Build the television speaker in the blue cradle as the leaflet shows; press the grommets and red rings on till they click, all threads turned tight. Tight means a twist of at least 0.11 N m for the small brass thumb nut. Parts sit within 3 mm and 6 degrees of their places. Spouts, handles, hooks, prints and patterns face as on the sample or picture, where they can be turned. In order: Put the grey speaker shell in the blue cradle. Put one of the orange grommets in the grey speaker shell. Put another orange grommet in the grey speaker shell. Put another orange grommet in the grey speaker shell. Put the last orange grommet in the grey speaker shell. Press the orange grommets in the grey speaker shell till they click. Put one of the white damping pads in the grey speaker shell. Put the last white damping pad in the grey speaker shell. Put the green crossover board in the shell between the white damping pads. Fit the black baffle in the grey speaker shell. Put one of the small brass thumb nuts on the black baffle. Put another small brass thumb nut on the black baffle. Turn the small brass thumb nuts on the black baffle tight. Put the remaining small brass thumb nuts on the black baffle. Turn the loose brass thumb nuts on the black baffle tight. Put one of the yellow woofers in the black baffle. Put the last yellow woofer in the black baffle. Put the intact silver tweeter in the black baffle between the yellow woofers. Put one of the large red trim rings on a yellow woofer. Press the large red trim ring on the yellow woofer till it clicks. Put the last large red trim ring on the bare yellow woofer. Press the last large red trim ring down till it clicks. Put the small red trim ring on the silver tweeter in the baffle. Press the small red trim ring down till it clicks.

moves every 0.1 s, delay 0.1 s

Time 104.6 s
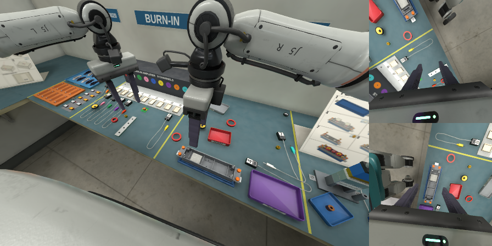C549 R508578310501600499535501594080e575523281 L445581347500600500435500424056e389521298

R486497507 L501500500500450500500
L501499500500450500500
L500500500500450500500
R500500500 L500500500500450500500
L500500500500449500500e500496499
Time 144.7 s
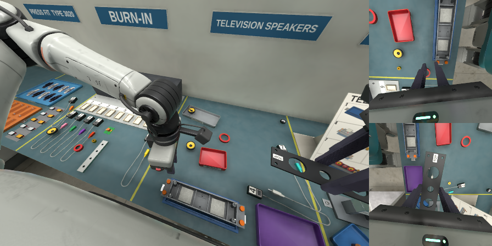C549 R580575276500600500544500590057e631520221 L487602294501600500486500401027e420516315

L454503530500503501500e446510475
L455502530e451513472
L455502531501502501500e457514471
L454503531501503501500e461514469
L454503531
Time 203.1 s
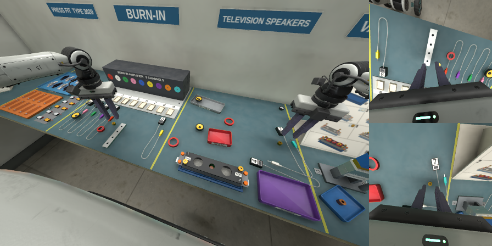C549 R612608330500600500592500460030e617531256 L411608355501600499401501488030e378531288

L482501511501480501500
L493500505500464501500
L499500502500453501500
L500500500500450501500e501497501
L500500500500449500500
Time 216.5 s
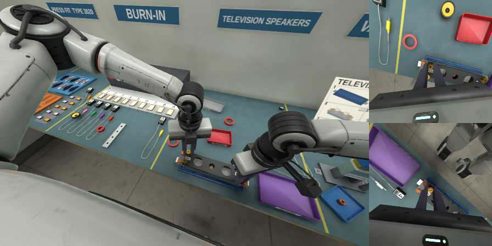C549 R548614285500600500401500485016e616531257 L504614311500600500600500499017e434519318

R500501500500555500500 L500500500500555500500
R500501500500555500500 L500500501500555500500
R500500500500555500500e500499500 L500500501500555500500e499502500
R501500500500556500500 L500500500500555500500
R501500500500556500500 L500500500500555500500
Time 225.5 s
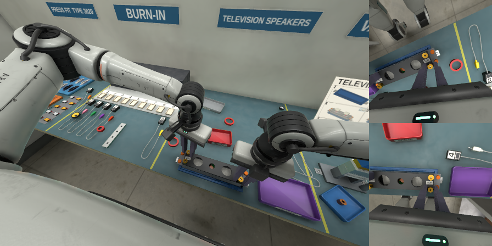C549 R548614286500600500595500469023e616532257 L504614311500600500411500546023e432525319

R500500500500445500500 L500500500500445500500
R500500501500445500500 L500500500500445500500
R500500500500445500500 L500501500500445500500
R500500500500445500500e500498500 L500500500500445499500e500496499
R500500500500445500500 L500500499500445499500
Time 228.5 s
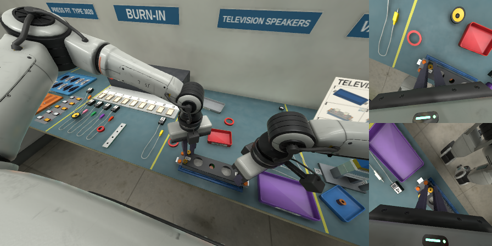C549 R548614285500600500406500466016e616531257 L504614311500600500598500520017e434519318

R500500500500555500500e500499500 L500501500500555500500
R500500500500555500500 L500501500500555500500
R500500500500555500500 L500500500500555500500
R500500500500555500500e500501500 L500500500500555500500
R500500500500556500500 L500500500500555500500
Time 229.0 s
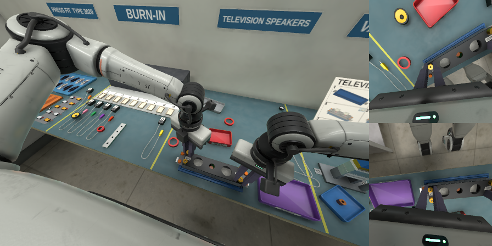C549 R548614285500600500423500564016e616532257 L504614311500600500566500425016e434521319

R501500500500556500500 L499500500500555500500
R501500500500555500500e500499500 L499500500500556500500e498501500
R500500500500555500500 L500500500500556500500
R500500500500555500500 L500500500500555500500
R500500500500555500500 L500500501500555500500
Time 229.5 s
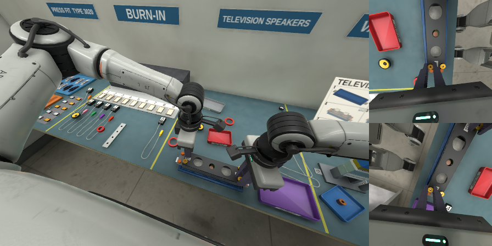C549 R548614286500600500517500599016e616532257 L504614311500600500468500405016e433523319

R500500500500555500500e500499500 L500500501500555500500e500500500
R500500500500555500500 L500500500500555500500
R500500500500555500500 L500500501501555500500
R500500500500555500500 L500500501500555500500
R500500500500555500500e500499500 L500500501500555500500
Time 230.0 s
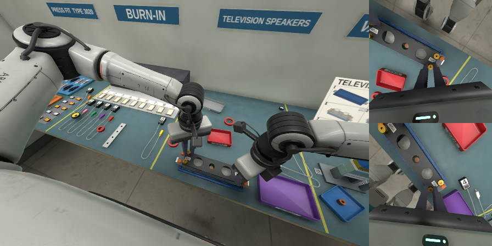C549 R548614286500600500594500535016e616533257 L504614311500600500402500480016e432525319

R500500500500556500500 L500500501500555500500
R500500500500556500500 L500500501501555500500e500500500
R500500500500555500500 L500500501501555500500
R500500500500551500510 L500500500500552500510
R500500500500532500507 L500500500500532500507
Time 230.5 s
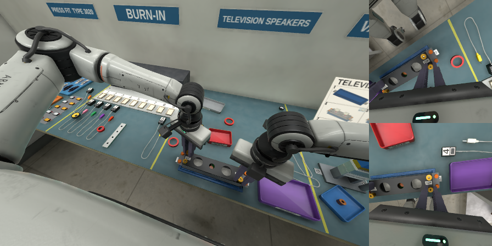C549 R548614286500600500577500437016e616533257 L504614311500600500433500574016e432526320

R500500500500511500500 L500500500500511500500
hold
hold
hold
R500500500500496500500 L500500500500496500500
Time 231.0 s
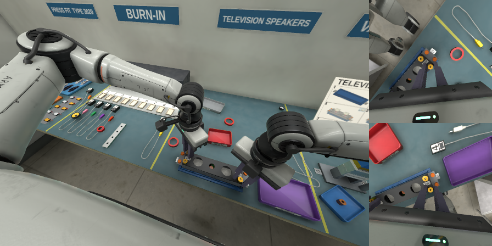C549 R548614286500600500564500423023e616534257 L504614311500600500448500586023e432527320

R500500500500477500500e499496500 L500500500500477500500e500497500
R500500500500456500500 L500500500500456500500
R500500500500447500500 L500500500500447500500
R500500499500445500500 L500500500500445500500e502495499
R500500500500445500500e500497500 L500500500500445500500
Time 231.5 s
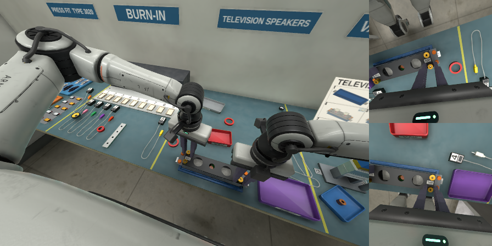C549 R548615285500600500598500478023e616533257 L504615311500600500407500536023e432526319

R500500500500445500500 L501500500500445500500
R500500500500445500500 L500500500500445500500
R500500500500445500500 L500500500500445500500
R500500500500445500500e500498500 L500500500500445500500
R500500500500445500500 L500500500500445500500
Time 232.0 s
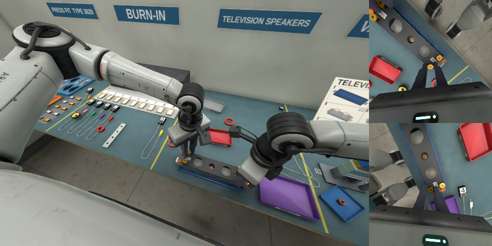C549 R548615285500600500568500574023e616533257 L504615311500600500422500438023e433525319

R500500500500444500500 L500500500500445500500
R500500500499444500500 L500500500500444499500e499497499
R500500500499445500500e499498501 L500500500500444499500
R500500500500449500500 L500500500500449500500
R500500500500468500500 L500500500500468500500
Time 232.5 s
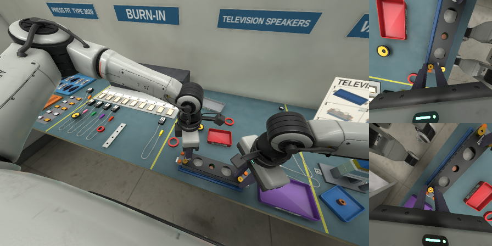C549 R548615285500600500470500596023e616532257 L504615311500600500515500401023e433523319

R500500500500489500500
hold
hold
R500500500500477500500 L500500500500477500500
R500500500500454500500e500497500 L500500500500454500500e503495499
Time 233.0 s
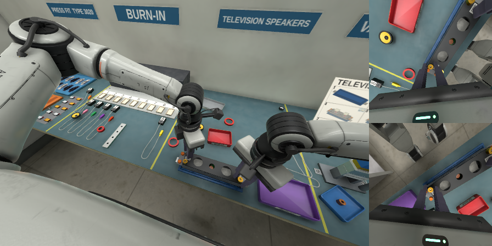C549 R548615285500600500449500586023e616532257 L504615311500600500537500407023e433523319

R500500500500446500500 L500500500500446500500
R500500500500445500500 L500499500500445500500
R500500500500445500500 L500500500500444500500e502495499
R500500500500445500500 L500500500500445500500
R500500500500445500500e498496501 L500500500500445500500
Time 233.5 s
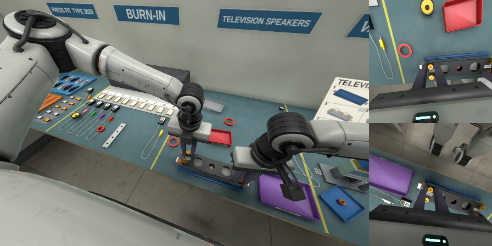C549 R548615285500600500400500501023e616531257 L504615311500600500599500484023e434520319

R500500500500448500500 L500500500500448500500
R500500500500468500500 L500500500500468500500
R501500500500489500500 L500500499500489500500
hold
R500500500500500500490 L500500500500500500490
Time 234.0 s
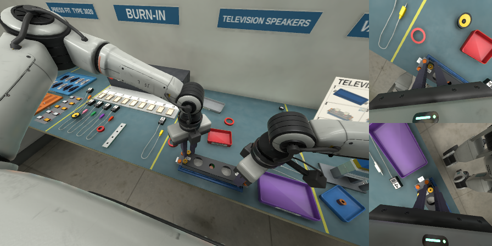C549 R548614285500600500417500444023e616531257 L504614311500600500590500543023e434519318

hold
L500501500
hold
R500500500500504500500 L500501500500504500500
R500500500500523500496 L500501500500522500500e500500500
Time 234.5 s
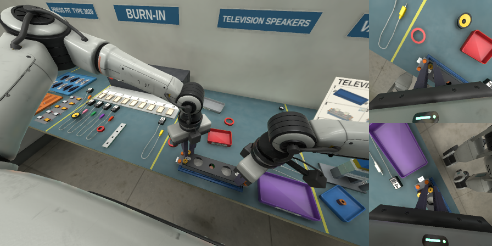C549 R548614285500600500417500445017e616531257 L504614311500600500591500542017e434519318

R500500500500544500500 L500501500500541500496
R500500500500554500500 L500501500500550500500
R500500500500555500500e499500501 L500501500500551500500
R500500500499555500500 L500501500500551500500
R500500500499555500500 L500501500500551500500
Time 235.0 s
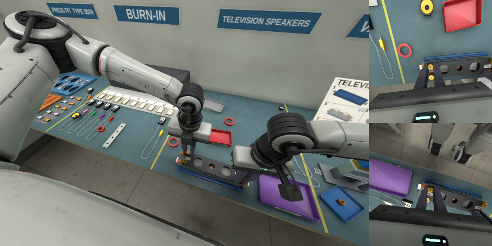C549 R548615285500600500404500527016e616532257 L504615311500600500593500465016e434521319

R500500500500555500500e501500499 L500501500500551500500
R500500500500555500500 L500500500500551500500e499503500
R500500500500555500500 L500500500500551500500
R500500500500555500500 L500500500500551500500
R500500500500556500500 L500500500500551500500e500501500
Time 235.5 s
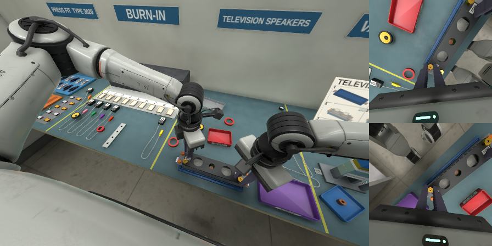C549 R548615286500600500475500597016e616532257 L504615311500600500524500403016e433523319

R500500500500556500500 L500500501500551500500
R500500500500555500500e500499500 L500500500500551500500
R500500500500555500500 L500500500501551500500
R500500500500555500500 L500500500501551500500
R500500500500555500500 L500500500500551500500
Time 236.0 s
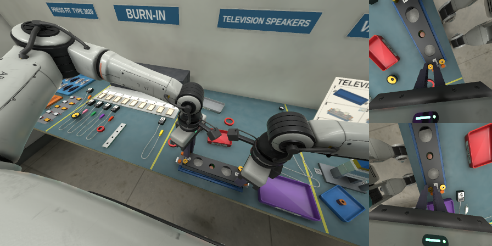C549 R548615286500600500572500570016e616532257 L504614311500600500433500425016e433524319

R500500500500555500500e500499500 L500500500500551500500e500501500
R500500499500555500500 L500500500500551500500
R500500499500555500500 L500500500500551500500
R500500499500556500500 L500500500500551500500
R500500500500556500500e500499500 L500500500500551500500e501500500
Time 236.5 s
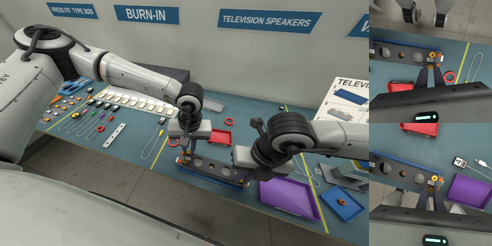C549 R548614285500600500596500473016e616533257 L504614311500600500401500513016e432526319

R500500500500551500500 L500500500500551500500
R500500500499532500500 L500500500501551500500
R500500500500512500500 L500500500501548500500
L500500500500530500500
R500500500500500500500 L500500500500511500500
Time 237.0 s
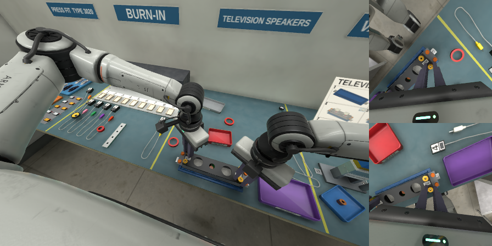C549 R548614285500600500564500423017e616533257 L504614311500600500448500586017e432527319

hold
hold
R500500500500500500510 L500500500500500500510
R500500500500500500506 L500500500500500500506
hold
hold
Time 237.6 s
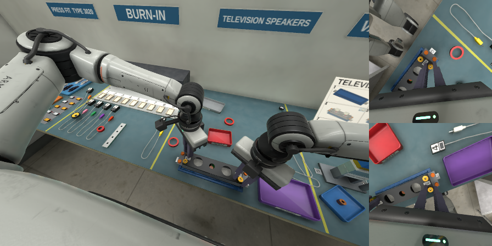C549 R548614285500600500564500423027e616533257 L504614311500600500452500588017e432527320

hold
hold
R500497500 L500497500
R500493500 L500492500
R497484503500499500533 L495484504500499500533
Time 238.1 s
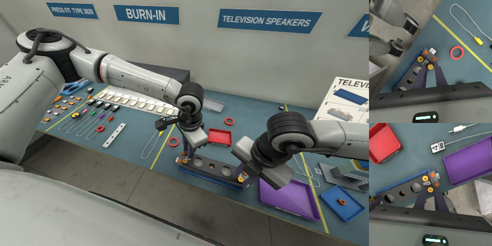C549 R548614285500600500564500423023e616533257 L504614311500600500452500588023e432527319

R492474509500496500500 L487474510500495500500e484485495
R483475520500492500500 L476476518500490500500e474485492
R473487532500487500500 L465488526500486500500
R468497538499485500500 L458498531499483500500
R466499540500484500500 L456500534500482500500
